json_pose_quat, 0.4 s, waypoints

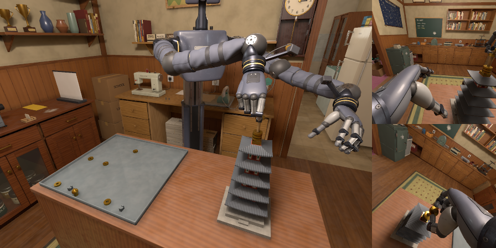R 740 -63 363, 11 13 -99, 80 -61 1, 11, tips 17 28 107, 18 64 108, 6 45 63, -10 43 56, -22 41 51. L 787 144 293, 3 -70 -71, -93 24 -28, 96, tips 15 12 123, 21 -106 124, 4 -106 125, -13 -107 122, -28 -104 102. Base. Camera 1151 -387 580, -88 23 -42, 26 97 -1
{"right": {"position": [0.740, -0.063, 0.363], "rotation": [0.034, -0.893, -0.443, -0.076], "gripper": 0.011, "thumb": [0.017, 0.028, 0.107], "index": [0.018, 0.064, 0.108], "middle": [0.006, 0.045, 0.063], "ring": [-0.010, 0.043, 0.056], "little": [-0.022, 0.041, 0.051]}, "left": {"position": [0.787, 0.144, 0.293], "rotation": [0.202, 0.527, -0.761, 0.321], "gripper": 0.096, "thumb": [0.015, 0.012, 0.123], "index": [0.021, -0.106, 0.124], "middle": [0.004, -0.106, 0.125], "ring": [-0.013, -0.107, 0.122], "little": [-0.028, -0.104, 0.102]}, "base": [0.000, 0.000, 0.000]}

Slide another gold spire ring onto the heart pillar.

{"right": {"position": [0.740, -0.063, 0.331], "rotation": [0.041, -0.892, -0.442, -0.088], "gripper": 0.000, "thumb": [0.018, 0.032, 0.105], "index": [0.018, 0.060, 0.106], "ring": [-0.010, 0.044, 0.055]}, "left": {"position": [0.787, 0.145, 0.293], "rotation": [0.202, 0.528, -0.761, 0.319]}, "base": [0.000, 0.000, -0.001]}
